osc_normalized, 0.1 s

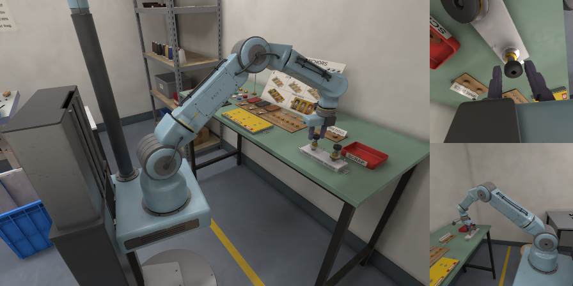R 675 -15 935, 0 -1 -100, -98 18 0, 36. Base. Camera 24 -607 1386, 29 81 -52, 93 -36 -3

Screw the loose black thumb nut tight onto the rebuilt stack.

[-0.006, 0.024, 0.000, -0.001, -0.003, 0.356, -0.01, 0.000, 0.000, 0.000]
